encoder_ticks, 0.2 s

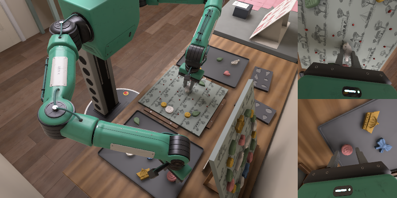R joints 87 47 -96 74 -90 81 -51, 696 -384 34, 0 0 -100, -98 21 0, 53. L joints 96 23 -108 104 92 -73 -9, 533 45 43, 0 0 -100, -100 -3 0, 23. Torso joints 612. Base. Camera 779 -651 810, -37 52 -77, 82 58 0
3036,2584,951,2887,1027,2968,1465,53,3145,2315,819,3230,3095,1212,1944,23,612,0,0,2048

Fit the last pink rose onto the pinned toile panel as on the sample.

3025,2581,950,2881,1023,2957,1469,53,3137,2313,815,3227,3087,1217,1945,0,612,0,0,2048
